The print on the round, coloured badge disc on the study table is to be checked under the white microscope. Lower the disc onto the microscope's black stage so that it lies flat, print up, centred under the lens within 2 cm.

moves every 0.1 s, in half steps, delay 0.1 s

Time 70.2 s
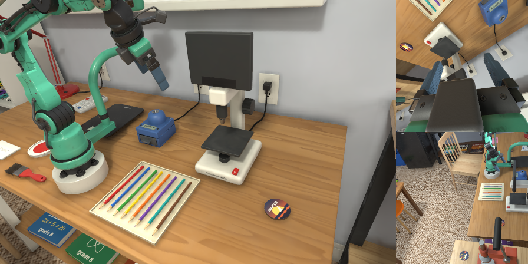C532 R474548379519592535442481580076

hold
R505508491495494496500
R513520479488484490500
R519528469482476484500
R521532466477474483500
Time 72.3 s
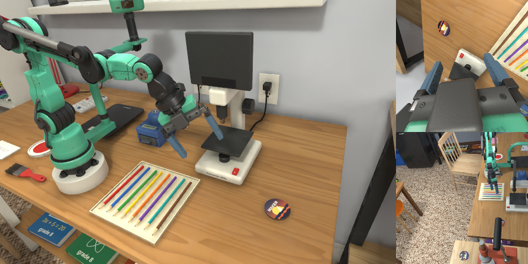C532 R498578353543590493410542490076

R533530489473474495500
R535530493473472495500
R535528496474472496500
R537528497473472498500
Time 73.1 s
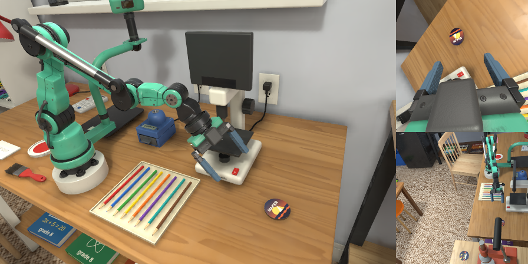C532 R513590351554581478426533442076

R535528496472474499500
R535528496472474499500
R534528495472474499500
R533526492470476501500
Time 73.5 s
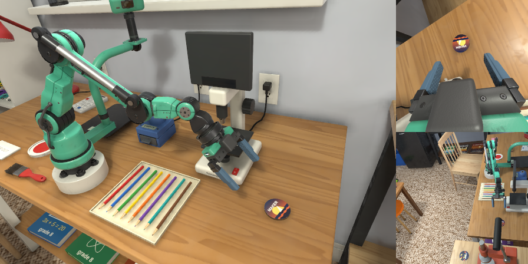C532 R521596350559575472439520423076

R538532490470476501500
R543540487473478501500
R543542484479484500500
R537538484490492499500
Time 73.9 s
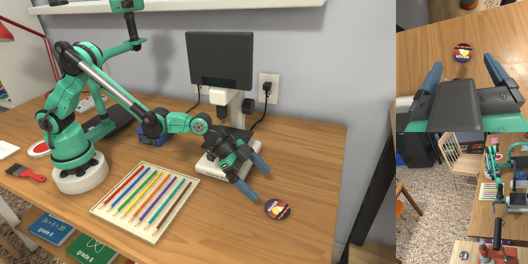C532 R529604348564569468453502412076

R525526490
hold
R501502498500500500500
hold
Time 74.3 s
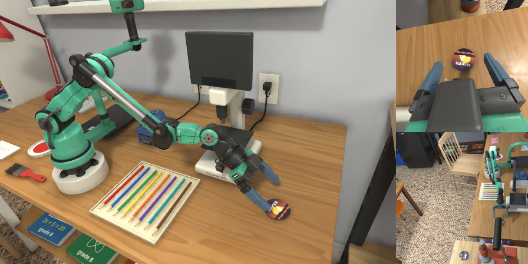C532 R533608346565568467455500411076

hold
R504508498
R512522495
R518534492
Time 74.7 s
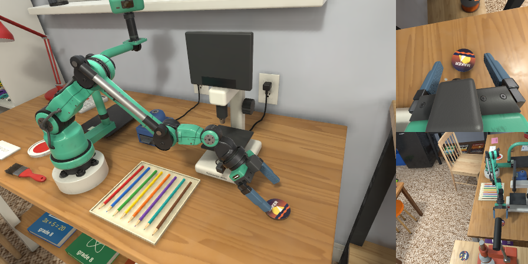C532 R534609346565568467455500411076

R518538492
R514534493
R510526495
R504516498
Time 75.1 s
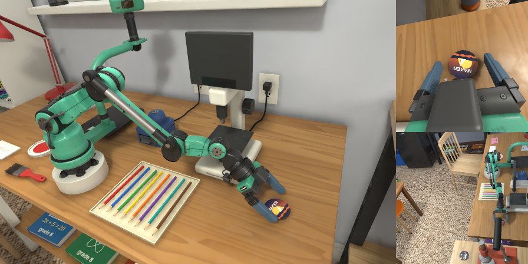C532 R537617344565568467455500411076

hold
hold
R500500500500500500460
R500500500500500500460
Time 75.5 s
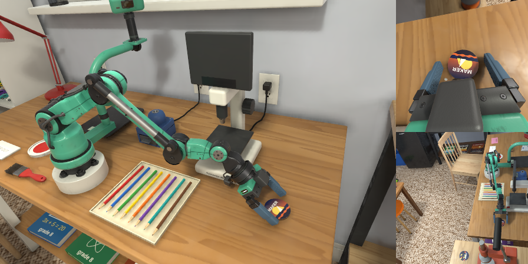C532 R538618344565568467455500411076

R500500500500500500460
R500500500500500500460
R500500500500500500460
R500500500500500500490
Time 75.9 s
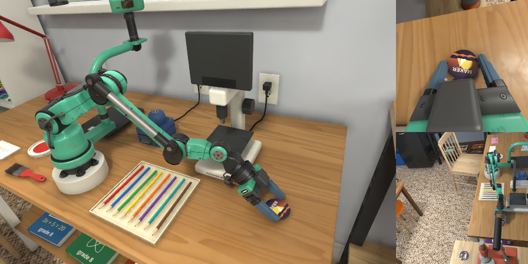C532 R538618344565568467455500411056

R500500500500500500490
R500500500500500500490
hold
hold
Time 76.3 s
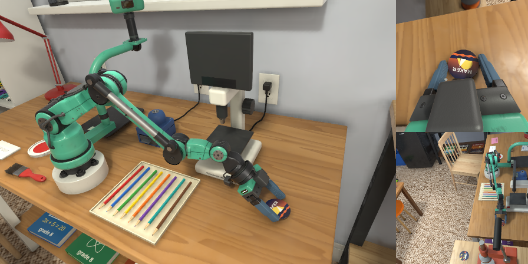C532 R538618344565568467455500411056

hold
hold
hold
R497480503
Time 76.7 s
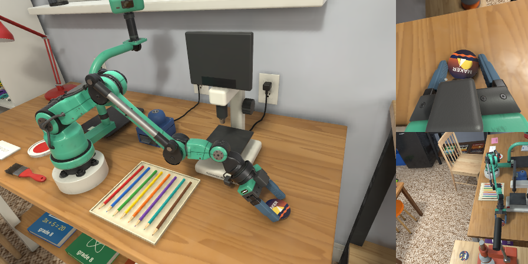C532 R538618344565568467455500411056

R492458506500498500500
R482434511500488500500
R472420518500478500500
R455416522500472500500
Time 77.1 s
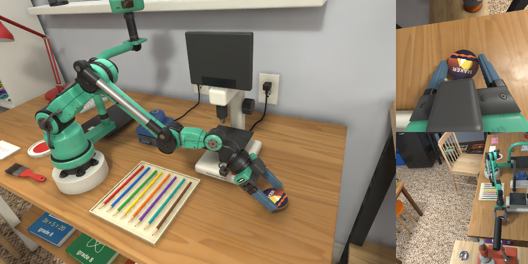C532 R535608346567568471460500408056

R441422526500468500500
R427436533500466500500
R418450538500466500500
R416462549500464500500
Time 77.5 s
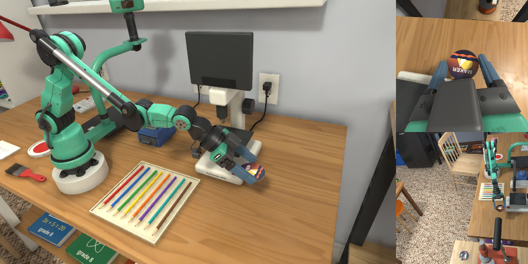C532 R521593352572568487482500402056

R420474560500466500500
R426486574500466500500
R433496585500464500500
R450508592502468501500
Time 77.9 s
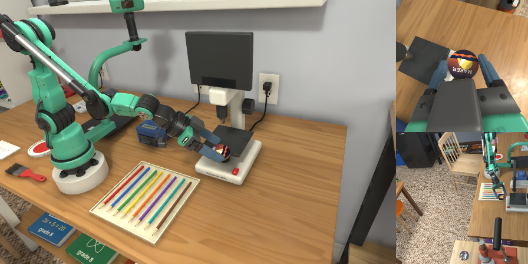C532 R505588365573568505507499400056

R466514589502474501500
R491516569500484500500
R512516542
R514510520
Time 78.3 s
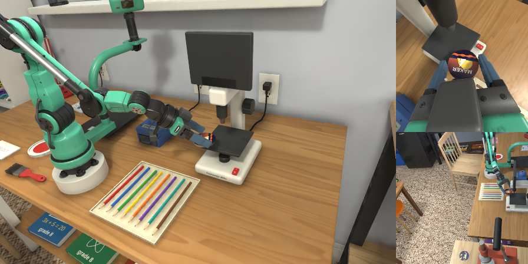C532 R499590381572568516522500403056

R508504506
hold
hold
R519508503
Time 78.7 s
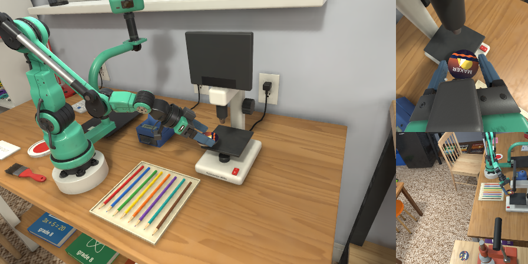C532 R501591382571568516523500403056

R538516508
R548522512
R545526509
R532522506
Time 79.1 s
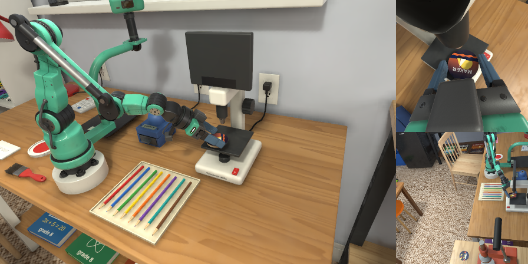C532 R509595384571568516523500403056

R516516503
R507508501
hold
hold
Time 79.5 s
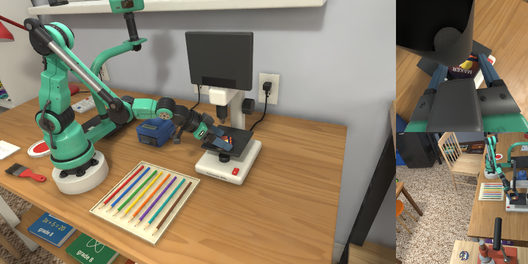C532 R512597385571568516523500403056

R500502500500500500519
hold
hold
hold
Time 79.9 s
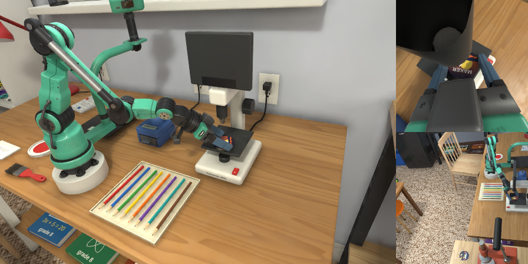C532 R512597385572568516523500403056

hold
hold
hold
hold
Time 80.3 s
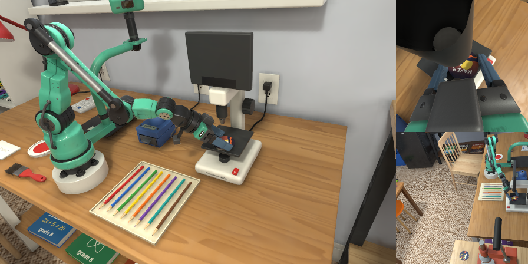C532 R512597385572568516523500403056

hold
hold
R493494499
R477484496
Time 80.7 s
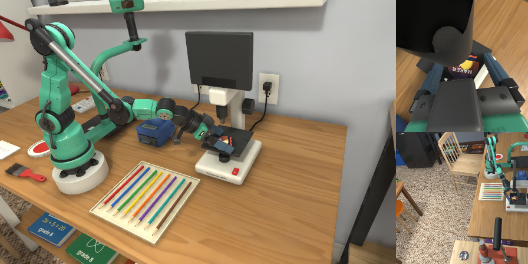C532 R512598385571568516523500403075

R455474491
R434464485
R423460482
R421462482
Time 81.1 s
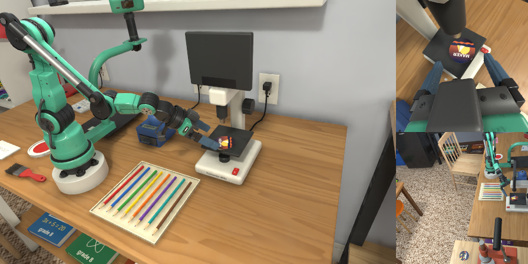C532 R501591382571568516523500403075

R429470484
R444478489
R464486493
R484494497
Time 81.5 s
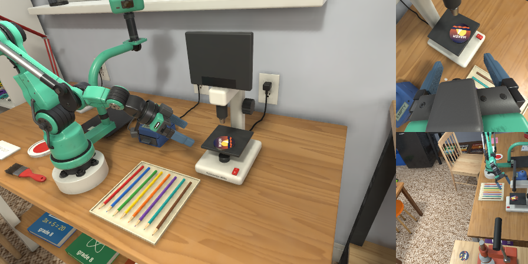C532 R487585379571568516523500403075

hold
hold
hold
hold
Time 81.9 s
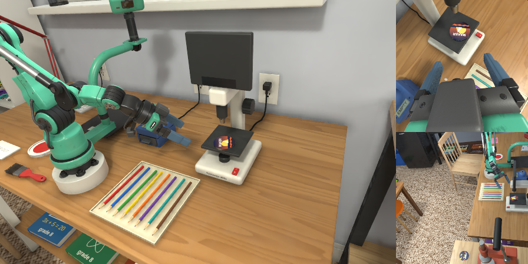C532 R486585379571568516523500403075

hold
hold
hold
hold
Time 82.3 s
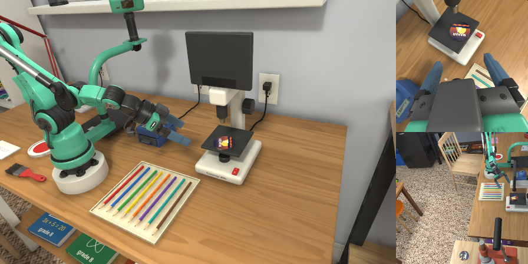C532 R486585379571568516523500403075

hold
hold
hold
hold
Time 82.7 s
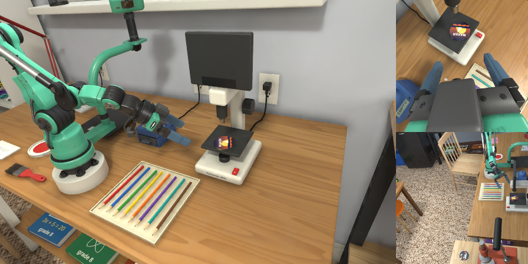C532 R486585379571568516523500403075

hold
hold
hold
hold
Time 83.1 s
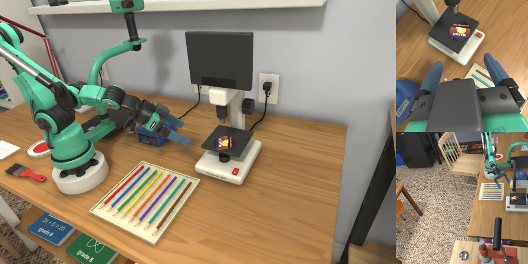C532 R486585379571568516523500403075

done
